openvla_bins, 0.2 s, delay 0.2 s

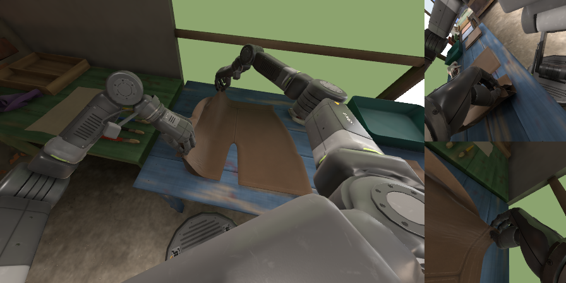R 53 -268 744, 0 47 88, -90 -39 21, 0, tips 20 47 120, 26 62 126, 3 60 125, -12 55 122, -28 56 109. L -98 24 462, -2 57 82, -97 -22 13, 0, tips 21 -49 120, 23 -61 127, 4 -55 124, -13 -51 122, -27 -54 109. Base. Head -22 52. Camera 1334, 3 -56 -83

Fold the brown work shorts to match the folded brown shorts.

131 127 126 128 128 128 0 128 128 128 128 128 128 128 128 128 128 128 128 128 128 128 134 127 125 128 128 128 0 128 128 128 128 128 128 128 128 128 128 128 128 128 128 128 128 128 128 128 128
